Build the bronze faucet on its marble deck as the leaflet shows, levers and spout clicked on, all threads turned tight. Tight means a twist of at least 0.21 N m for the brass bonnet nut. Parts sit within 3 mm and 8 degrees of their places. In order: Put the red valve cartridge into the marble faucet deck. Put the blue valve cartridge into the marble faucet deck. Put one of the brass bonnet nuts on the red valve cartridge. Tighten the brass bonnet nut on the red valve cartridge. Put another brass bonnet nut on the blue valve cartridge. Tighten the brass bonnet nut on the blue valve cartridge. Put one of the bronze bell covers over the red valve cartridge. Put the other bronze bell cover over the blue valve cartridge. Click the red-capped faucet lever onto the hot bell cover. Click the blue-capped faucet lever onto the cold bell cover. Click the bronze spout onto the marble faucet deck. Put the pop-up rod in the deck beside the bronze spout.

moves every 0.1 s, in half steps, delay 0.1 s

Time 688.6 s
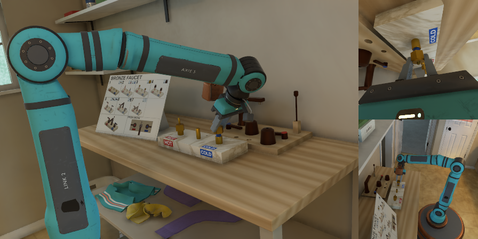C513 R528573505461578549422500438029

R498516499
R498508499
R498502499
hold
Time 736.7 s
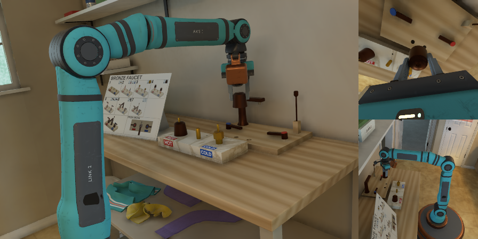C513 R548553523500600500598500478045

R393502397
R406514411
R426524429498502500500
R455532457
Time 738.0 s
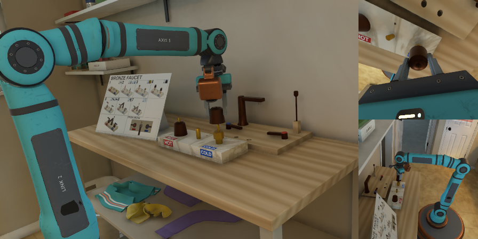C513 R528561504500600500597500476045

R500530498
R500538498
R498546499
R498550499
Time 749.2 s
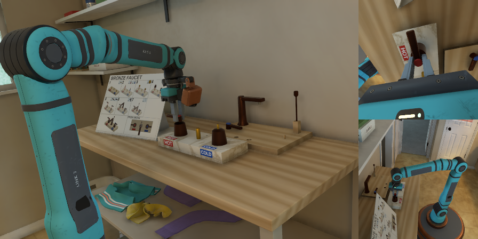C513 R496571543500600500575500566021

hold
hold
R498494499500500500515
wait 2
R500498497
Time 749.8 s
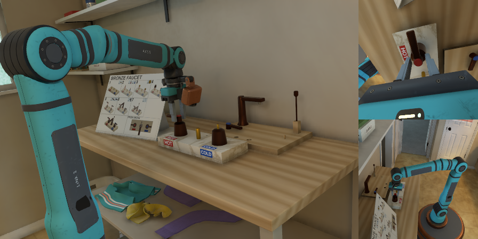C513 R496570543500600501575500566036

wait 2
R498484499
R498468499
R498442499
R506424500
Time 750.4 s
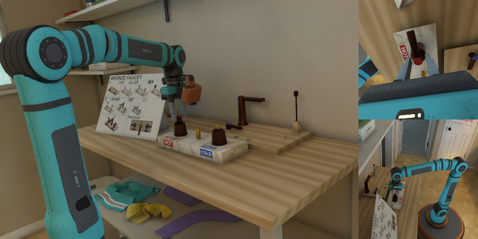C513 R496567543500600500575500566036

R532418506
R565428520502500501500
R603452534
R628476543503502503500
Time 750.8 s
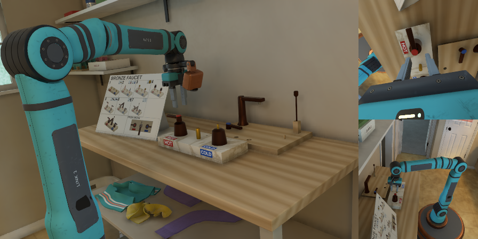C513 R502554545499600501575500566036

R642492544
R645502544503502503500
R641516545
R632538545503500503500
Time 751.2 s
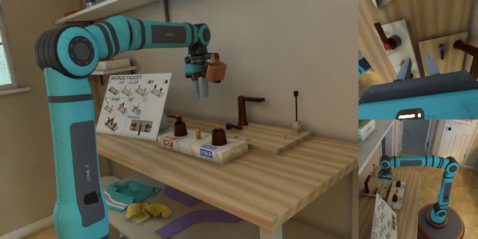C513 R523553552498600502576500565036

R608572540504502501500
R579602531504502501500
R544612519
R519604511
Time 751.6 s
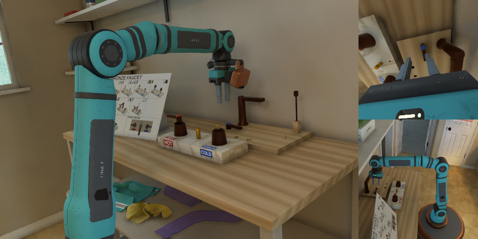C513 R543563560496600504576501565036

R503578505
R499554502
R497528500502500501500
hold
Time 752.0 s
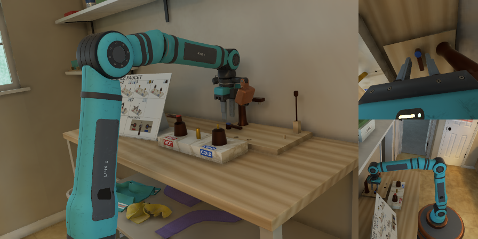C513 R546579562496600504576500565036

hold
hold
hold
hold
R498512499
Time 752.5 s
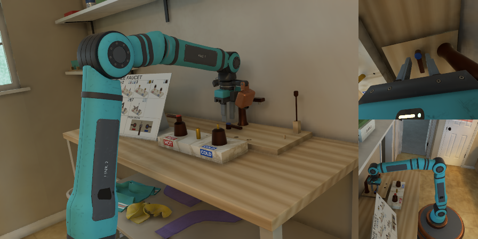C513 R546581562495600505576500565036

R498526499503502500500
R497538500
R497536500
R497524500
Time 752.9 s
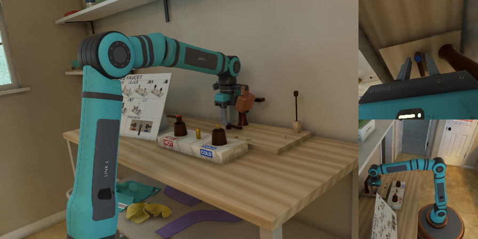C513 R545586562495600506577500564036

R498512499
hold
R500498497500500500474
hold
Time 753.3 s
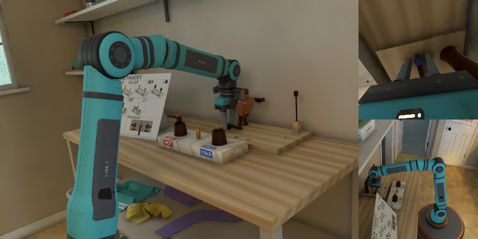C513 R545588562495600506577500564036

hold
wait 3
R500484497
R501470496
R502446494
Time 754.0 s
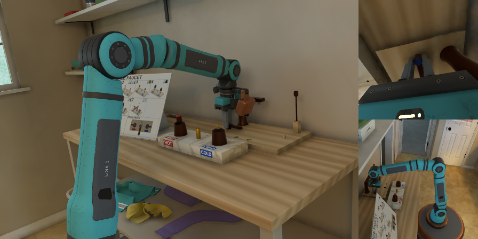C513 R545587562495600506577500564021

R502428491
R500404484498500499500
R496388468497500497500
R486386439
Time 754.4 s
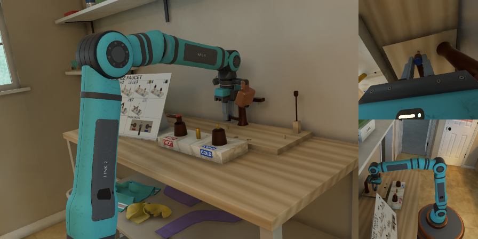C513 R546574561496600505577500564021

R476398410497500497500
R465426383497500497500
R459454365
R456480356497500497500
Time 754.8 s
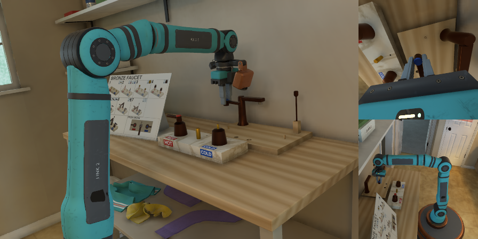C513 R542559548497600504577499564021

R452492354495498496500
R453500357
R455506361494498498500
R461516378496500499500
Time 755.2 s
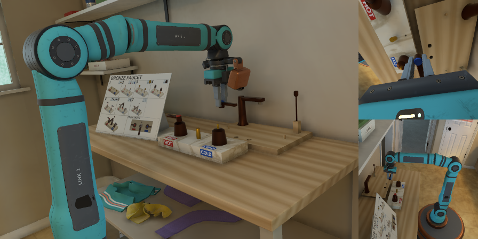C513 R535557523499600503577499564021

R468524402
R479532438
R489532470498500499500
R496522492
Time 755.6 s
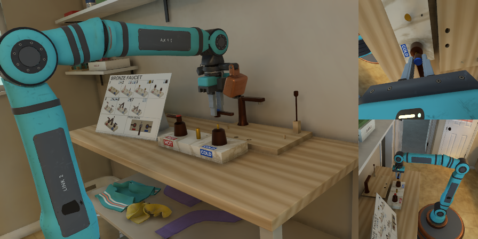C513 R529561505499600501577500564021

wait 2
R498498499
hold
R498500499
R498502499
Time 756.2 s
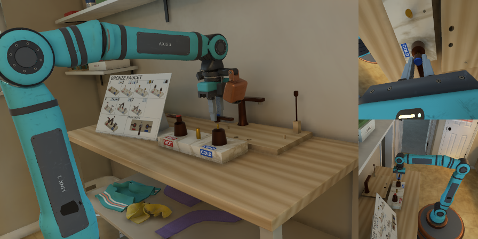C513 R529564504500600501577500564021

R498506499
R500510497
R498514499
R498516499
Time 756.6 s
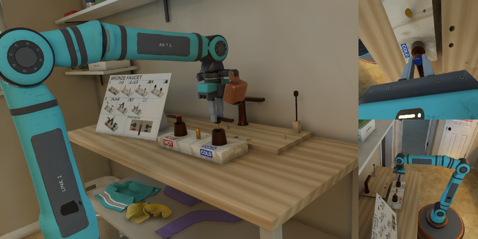C513 R529565504500600501577500564021

R498518499
R498520499
R498522499498500499500
R498522499
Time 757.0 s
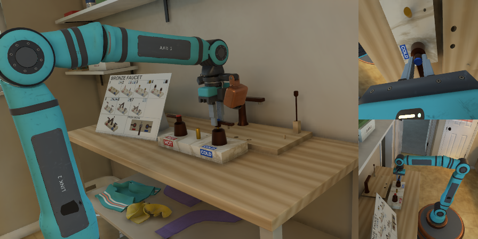C513 R529569504500600501577499564021

R498520499
R498524499
R500524497
R500524497
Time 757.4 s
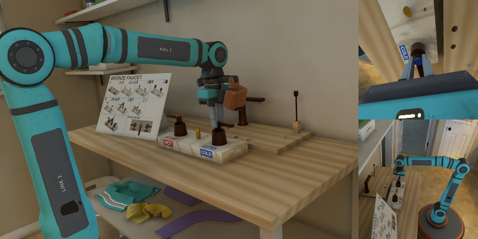C513 R529570504501600500577499564021

hold
hold
hold
R498510499
R498504499
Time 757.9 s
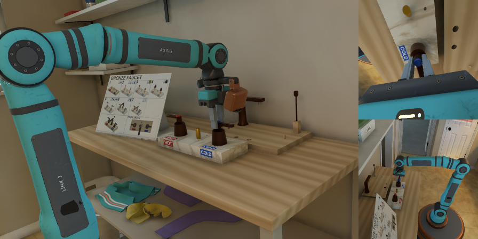C513 R529571504500600500577500564021

R498500499
R498496499
R500494497
hold
hold
R498494499500500500515
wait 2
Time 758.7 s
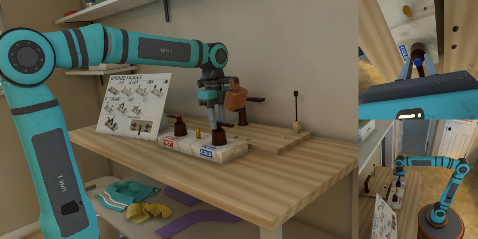C513 R529570504500600500577500564036

R498498499
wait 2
R498484499
R498466499500498500500
R499440502502488501500
R500424506502474501500
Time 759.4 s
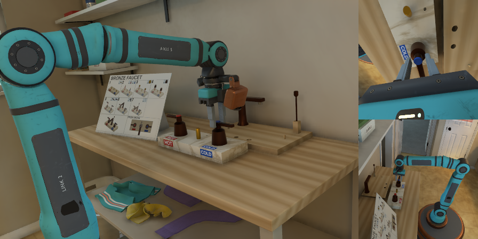C513 R529567504500600500576500565036

R504422517503450503500
R509434528504430504510
R512452540504414507500
R514464547503408508500
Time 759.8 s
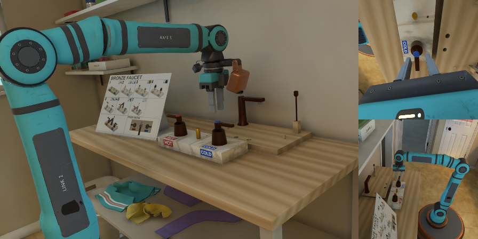C513 R530555507498600502553500585046

R514474552502408508500
R515480554503408508500
R517484554502408508500
R518488553501408508500
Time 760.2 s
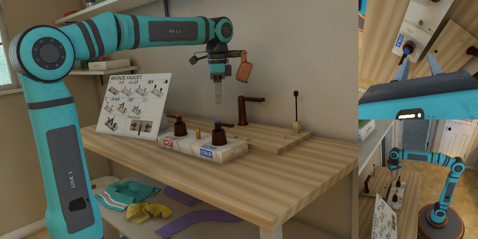C513 R533551517493600500500500600046

R518490553497408508500
R519492555496408507500
R521494554495408507500
R521496554496408507500
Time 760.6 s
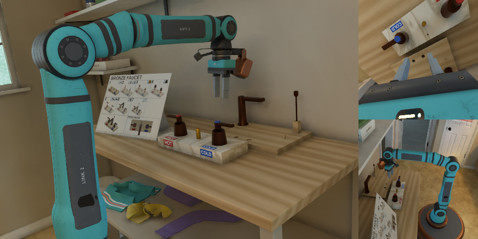C513 R536549526490599493447500585046

R521496552494408505500
R521496553493408504500
R522498554492408503500
R524498553492408502500
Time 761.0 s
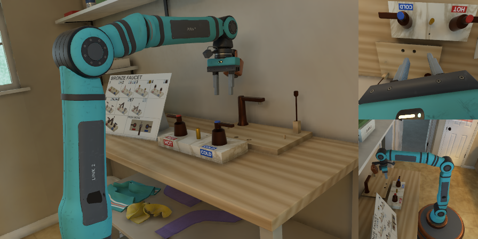C513 R540549535492599485413500550046

R524498555492408501500
R526498555492408500500
R526498556492410499500
R526498555492410500500
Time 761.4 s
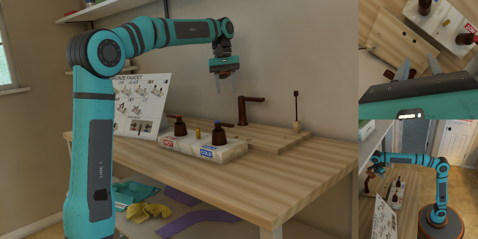C513 R545549546503597478401500490046

R527498555492408497500
R528498557493408496500
R527500559494408495500
R528500559494408494500
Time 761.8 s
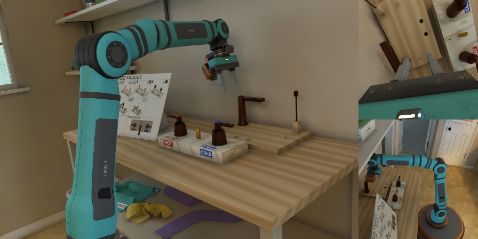C513 R549549554515596478417500445046

R528500559495408493500
R527502559496410493500
R528508558497418492500
R527514554499432494500
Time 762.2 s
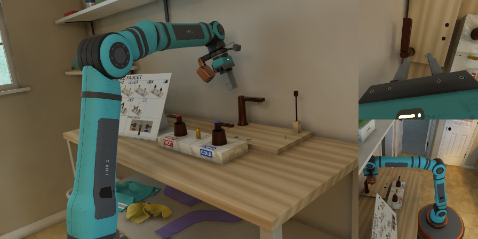C513 R554550567530595488464500407046

R525524538501454496500
R521528520502476498500
R513522504
hold
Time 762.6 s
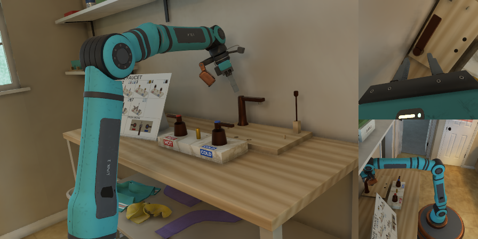C513 R559554573534594497490500401046

R500498496
hold
hold
R504510500
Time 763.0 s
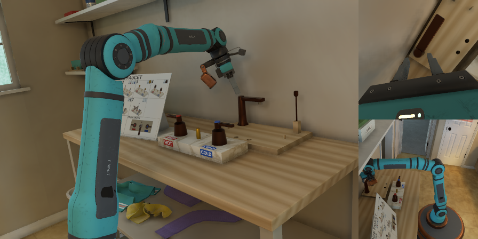C513 R559555573534594497490500400046

R508522499
R514536499
R516542496
R516540496
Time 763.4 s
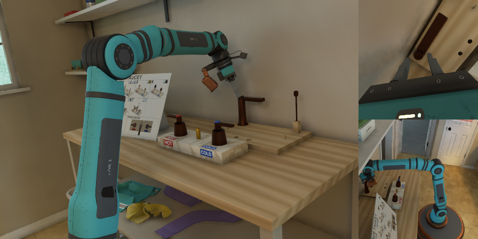C513 R561560573534594497490500401046

R514536497
R512538499500498502472
hold
hold
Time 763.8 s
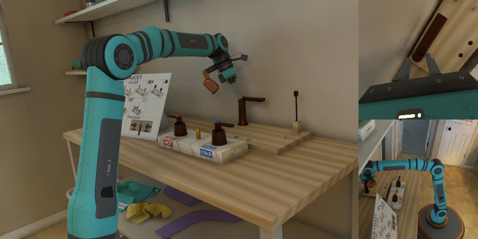C513 R561560572536593496490499401034

hold
hold
hold
hold
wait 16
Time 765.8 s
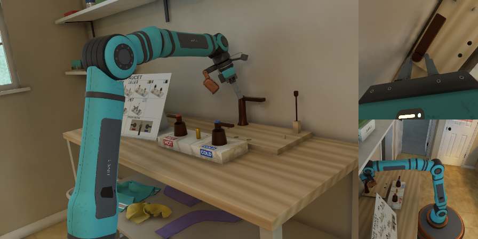C513 R561560573536593496490499401032

hold
hold
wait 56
R504526504502500504510
R500514504
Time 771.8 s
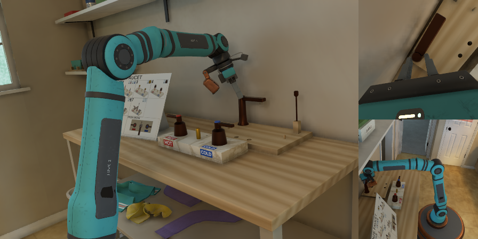C513 R562560573536593496490499401032

R496500502
R492490501
R488478499
R486470497504498502504
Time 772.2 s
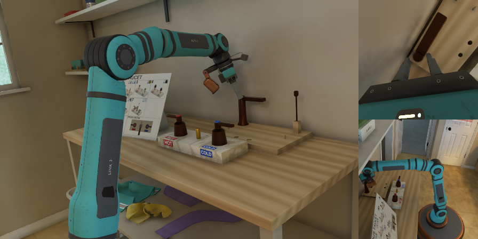C513 R561560573535594495490499401042

R486466497
R490472497
R494482499
hold
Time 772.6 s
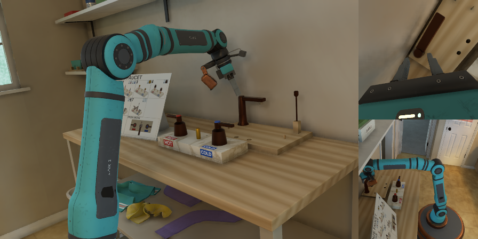C513 R559556574534594497490500400046

hold
hold
hold
hold
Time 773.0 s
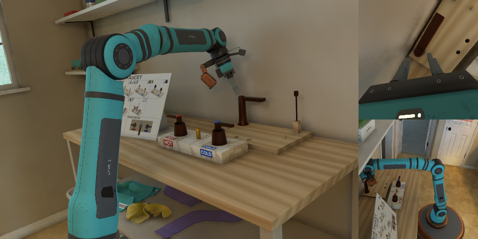C513 R559555574534594497490500400046

hold
hold
hold
hold
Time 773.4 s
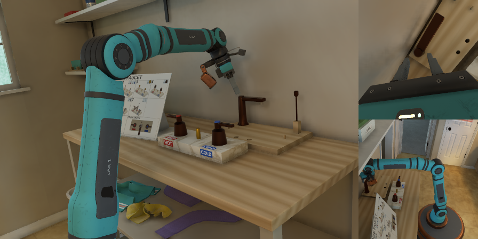C513 R559555574534594497490500400046

hold
hold
hold
hold
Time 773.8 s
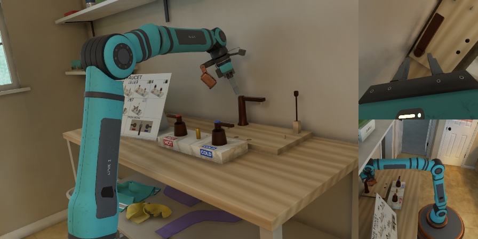C513 R559555574534594497490500400046

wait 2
R490492499499504494497
R480488502499508488497
R462482506498512478500
R453482510497516472500
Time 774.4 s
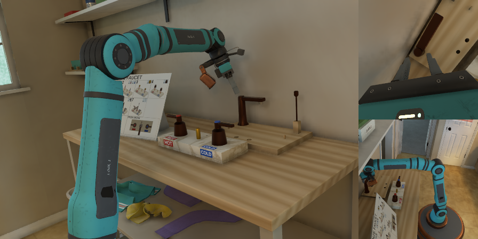C513 R557554574538592496488500401043

R465492507497514476500
R482506503497510484500
R500512498
hold
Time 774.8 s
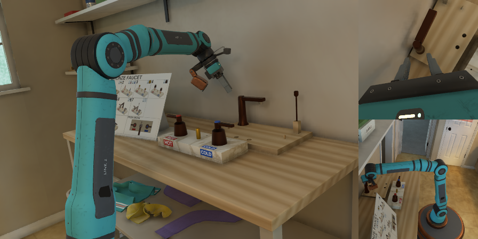C513 R552553576549587491481501402043

hold
hold
R505504495
R509514496
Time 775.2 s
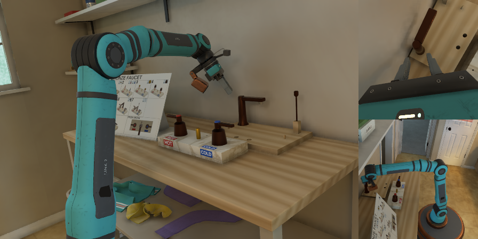C513 R552554575549586490480500402043

R515524495
R515528495
R519530492
R519532492
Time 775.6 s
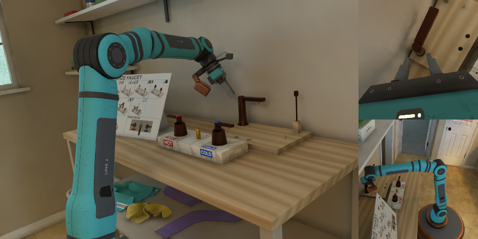C513 R555559575549587490480500402043

R521536494
R521538494
R523538493
R523536493
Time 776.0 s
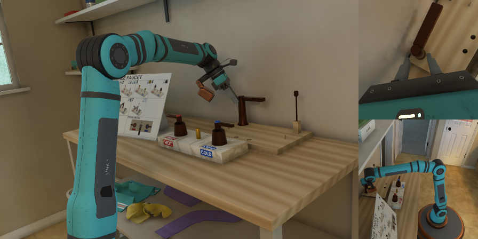C513 R558566574549587490480500402043

R521534492
R519532494
R515526493
R513522495
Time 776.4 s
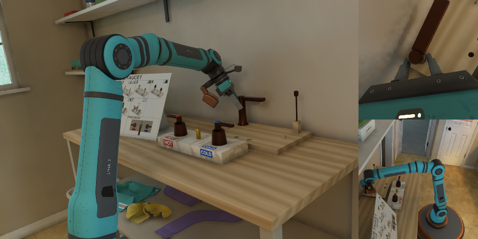C513 R562573573549587490480500402043

hold
hold
hold
R499498496500500500475
hold
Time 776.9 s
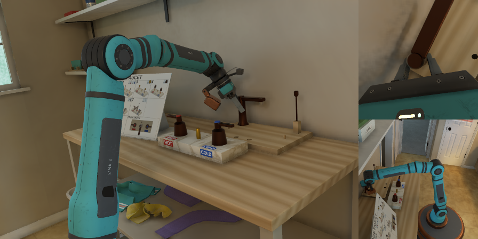C513 R563575573549587490480500402043

hold
hold
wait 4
R500482498
R500466498
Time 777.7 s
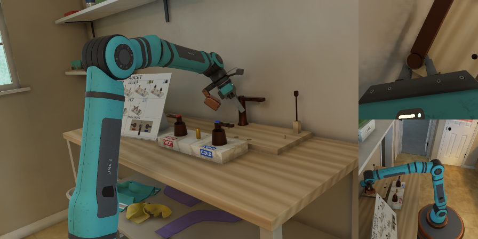C513 R563575573549587490480500402030

R500444498
R499430496
R496418493500506500500
R489412484500516500500
